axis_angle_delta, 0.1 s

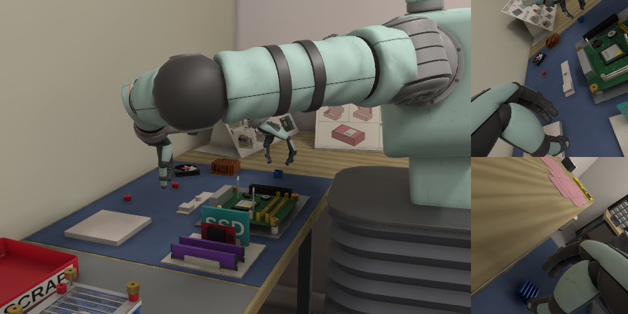R 366 -364 49, -1 0 -100, -100 -7 1, 38, tips 13 14 104, 20 65 106, 5 65 105. L 497 99 130, 0 0 -100, -35 94 0, 28, tips 13 -19 105, 20 -60 106, 6 -59 105. Base. Camera 82 979 449, 28 -92 -27, -96 -29 0

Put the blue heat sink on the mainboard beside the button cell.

right position: 0.0 0.0 -0.1; rotation: -0.54 -0.66 -0.52 0.1; thumb: 0.0 0.0 0.0; index: 0.0 0.0 0.0; middle: 0.0 0.0 0.0
left position: 0.0 0.0 0.0; gripper: 2.8; thumb: 0.0 0.1 0.0; index: 0.0 0.0 0.0; middle: 0.0 0.0 0.0
base: 0.0 0.0 0.0
